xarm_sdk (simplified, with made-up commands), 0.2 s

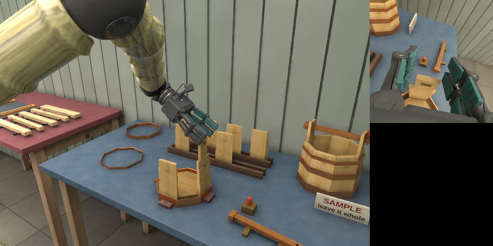R 753 -338 237, 29 -78 -56, -94 -35 -1, 54. Camera 274 -903 563, 54 75 -37, 80 -59 -3
arm.set_servo_cartesian([752.9, -338.0, 237.2, -179.3, -56.1, -70.3])
arm.set_gripper_position(408)

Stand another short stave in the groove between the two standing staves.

arm.set_servo_cartesian([756.0, -337.3, 271.9, -179.6, -54.9, -70.0])
